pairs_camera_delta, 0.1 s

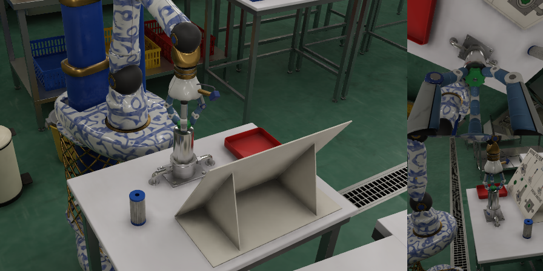R -54 -35 1309, -4 82 57, -87 25 -43, 32, tips 0 -24 146, 21 11 145, -21 12 145. Camera 887, 4 -83 -56

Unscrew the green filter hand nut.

position x=-1 y=-1 z=+0 rotation rx=+1.2 ry=-24.2 rz=-16.5 grip=-15 thumb thumb_x=+0 thumb_y=+21 thumb_z=-11 index index_x=-26 index_y=-14 index_z=-16 middle middle_x=+26 middle_y=-15 middle_z=-16
